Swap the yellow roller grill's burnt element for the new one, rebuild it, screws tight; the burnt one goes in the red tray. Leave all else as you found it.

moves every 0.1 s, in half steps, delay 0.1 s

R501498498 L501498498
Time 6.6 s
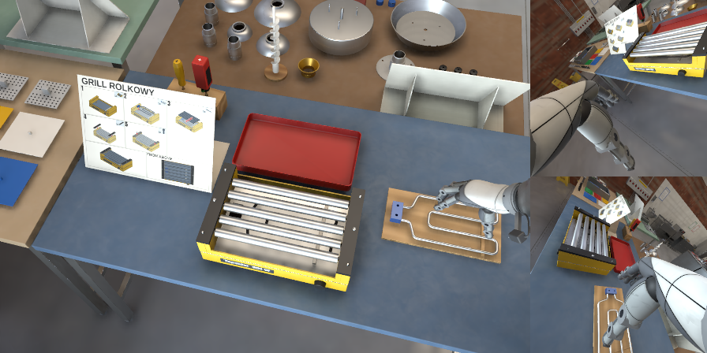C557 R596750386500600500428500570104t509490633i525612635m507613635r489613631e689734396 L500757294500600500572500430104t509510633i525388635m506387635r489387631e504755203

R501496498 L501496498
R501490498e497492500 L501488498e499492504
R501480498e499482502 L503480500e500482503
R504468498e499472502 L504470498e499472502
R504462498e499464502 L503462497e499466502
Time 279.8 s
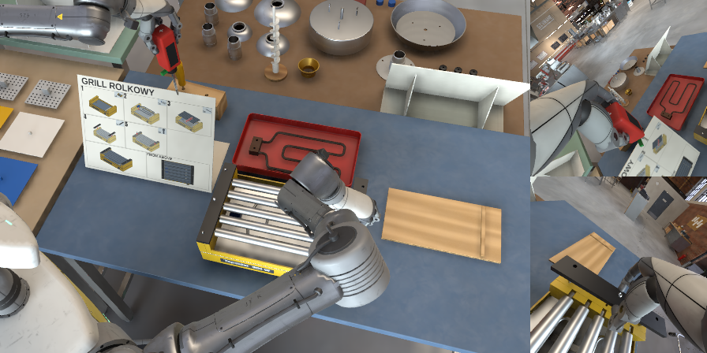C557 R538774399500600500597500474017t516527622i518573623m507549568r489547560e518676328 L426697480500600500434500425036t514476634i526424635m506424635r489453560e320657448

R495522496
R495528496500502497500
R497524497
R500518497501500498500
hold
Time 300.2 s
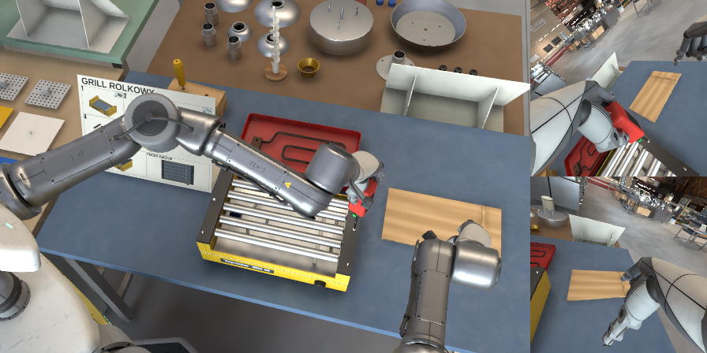C557 R585754371481596519570500571073t509490633i516612634m507547580r489544572e526679275 L539739399502600498432500427036t514476634i525423635m506424635r489453560e433680405

L496500499500492500500t499463487
L494498498500484500500t499463487
L494496498500480500500t499463487
L494488498500486500500t499463487i498519495
L496476499500494500500t499463487
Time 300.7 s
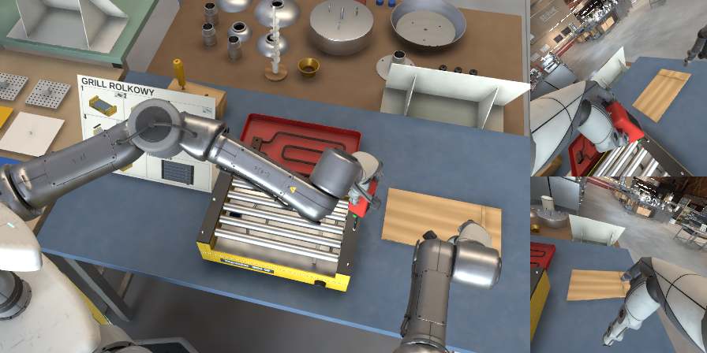C557 R585754371481596519570500571073t509490633i516612634m507547580r489544572e526679274 L539739399502600498442500419036t514476634i526424635m507424635r489453560e434681401

L490462502t499463487i498518495e502484489
L480454504500498500500t499464487e493474499
L457462510501496498500t499464487m499519493e481468528
L430480516500494500500t499464487e464466556
L410494525500490500500t499465488i498517495e453470573
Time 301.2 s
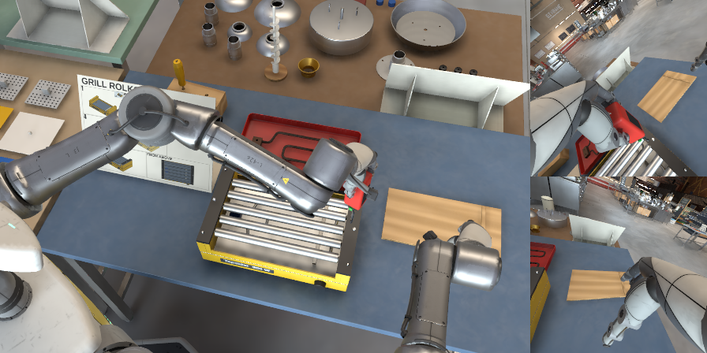C557 R585754371481596519570500571073t509490633i516612634m507547580r489544572e526679274 L534731400502600499444501417036t514476634i526424635m507424635r489453560e431674404

L398498528499488502500t499465488e447472573
L393500529499488502500t499465488e442470569
L391498527499488502500t499465488e441472562
L391498527499488502500t499465488e440476557
L391498527499488504500t499465488e440482554
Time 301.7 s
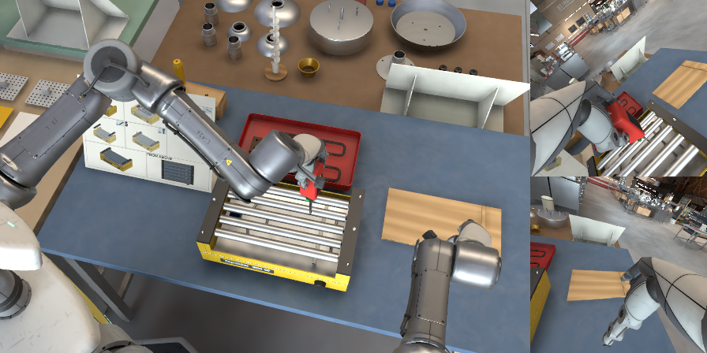C557 R585754371481596519570500571073t509490633i516612634m507547580r489544572e526679274 L507732407504600499453501412036t514476634i527424635m507424635r489453560e415664424

L393498529499488504500t499465488m499518493e438484550
L393500529500488503500t499465488e437484546
L393500529499488502500t499465488e434486543
L391498527499488502500t499465488e431486540
L391500527499488504500t499465488e430488537
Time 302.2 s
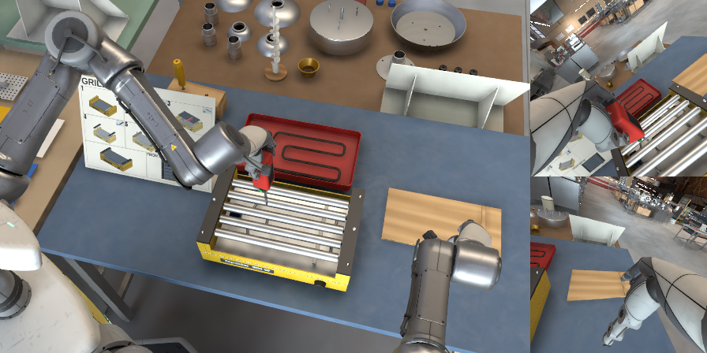C557 R585754371481596519570500571073t509490633i516612634m507547580r489544572e526679274 L479732414504600499463501407036t514476634i527424635m508424635r489453560e396658437

L393500529499488504500t499465488e429490533
L397502527500490503500t499465488e428494531
L401502525500490503500t499465488e431498528
L421504521499490502500t499465488e445500521
L446506514t500465488
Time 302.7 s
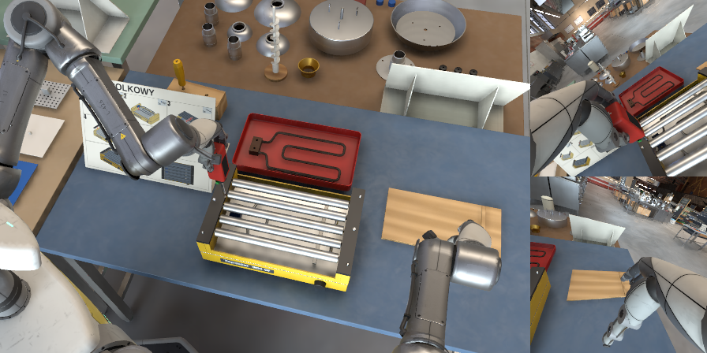C557 R585754371481596519570500571073t509490633i516612634m507547580r489544572e526679274 L453733421504600500472501404036t514476634i527424635m508424635r489453560e376656446

L471506506500496503500t500465488
L487502502t500465488
Lt500465488
L497496500t500465488
Lt500465488
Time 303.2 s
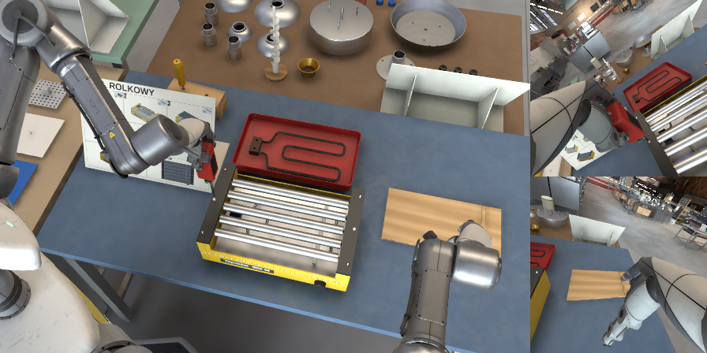C557 R585754371481596519570500571073t509490633i516612634m507547580r489544572e526679274 L448734423503600500475500403036t514476634i527424635m508424635r489453560e371656448

Lt500465488
Lt500465488
Lt500465488m498519493
Lt500465488
Lt500465488
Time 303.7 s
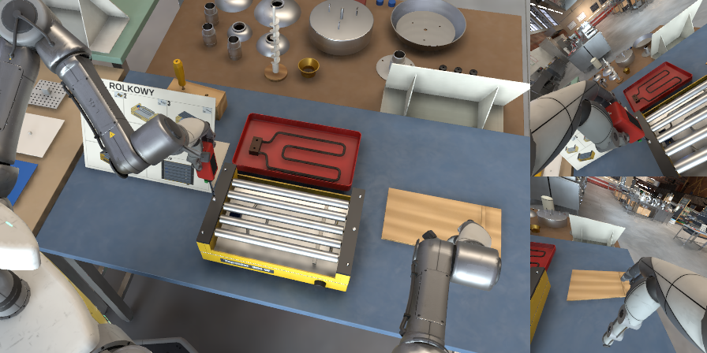C557 R585754371481596519570500571073t509490633i516612634m507547580r489544572e526679274 L448734423502600499475500403036t514476634i526424635m507424635r489453560e371656448

L496500499t500465488
L496506499t500465488
L496512499502502501500t501465488
L497512500t501465488
L498512499t501465488
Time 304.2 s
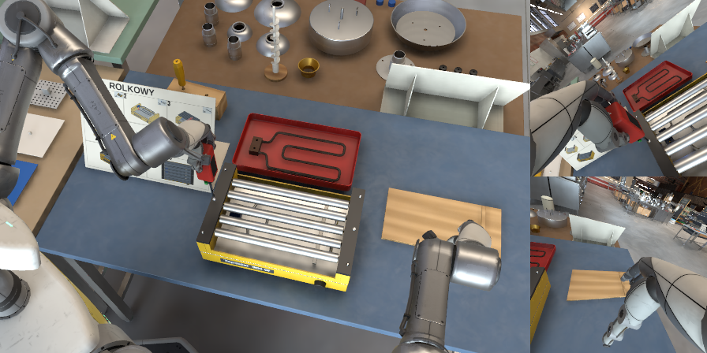C557 R585754371481596519570500571073t509490633i516612634m507547580r489544572e526679274 L447736423502600500474501403036t514476634i526424635m506424635r489453560e371657448

L497510500t501465488
L496510499t501465488
L496508499t501465488
L496510499t501465487
Lt501464487i498518495
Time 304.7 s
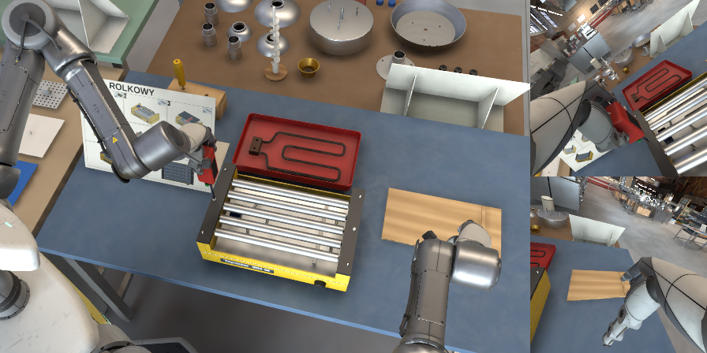C557 R585754371481596519570500571073t509490633i516612634m507547580r489544572e526679274 L448738423502600500474501403036t514476634i526424635m506424635r489453560e373659449

Lt501463487
Lt501463487m500519493
Lt501463487
L496510499t501462487i497518495
Lt501462487
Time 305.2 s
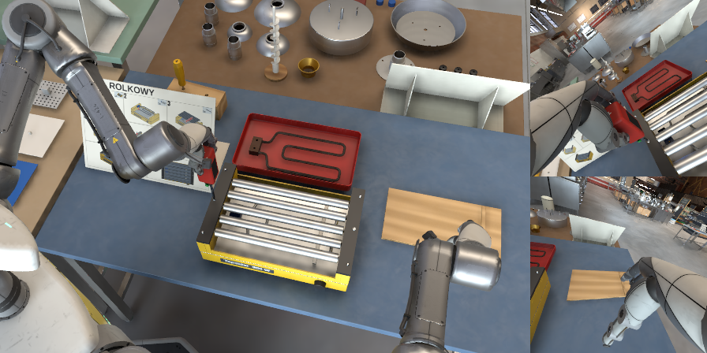C557 R585754371481596519570500571073t509490633i516612634m507547580r489544572e526679275 L448738423502600500474501403036t514476634i527425635m507424635r489453560e373659449

Lt501462487
L496510502t501463487
Lt501463487
Lt501463487
L496510499t501462487
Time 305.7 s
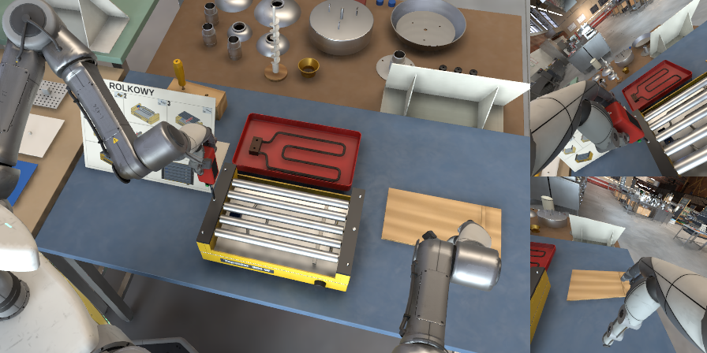C557 R585754371481596519570500571073t509490633i516612634m507547580r489544572e526679275 L448739423502600500474501403036t514476634i526425635m507424635r489453560e373659449

Lt501462487
Lt501463487
Lt501463487m499519492
L494510500t502462487
Lt502462487
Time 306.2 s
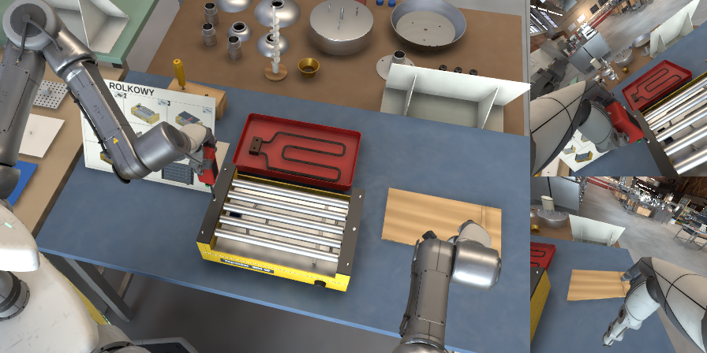C557 R585754371481596519570500571073t509490633i516612634m507547580r489544572e526679275 L448739423502600500474501403036t514476634i526425635m507424635r489453560e373659449

Lt502462487
Lt502462487
L497510500t502462487
Lt502462487
Lt502462487
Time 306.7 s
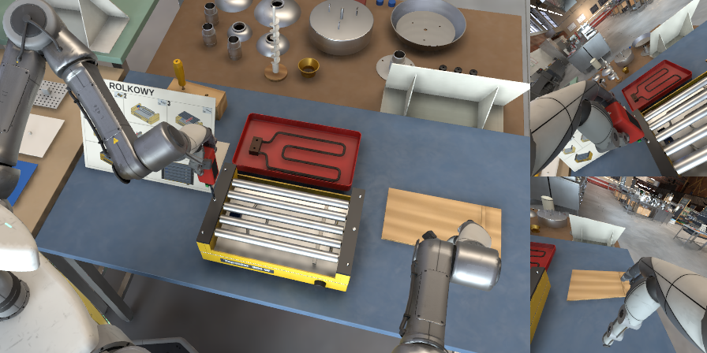C557 R585754371481596519570500571073t509490633i516612634m507547580r489544572e526679275 L448739423502600500474501403036t514476634i526425635m507424635r489453560e373659449

L494510500t502462487
Lt502462487
Lt502462487
Lt502462487
Lt502462487
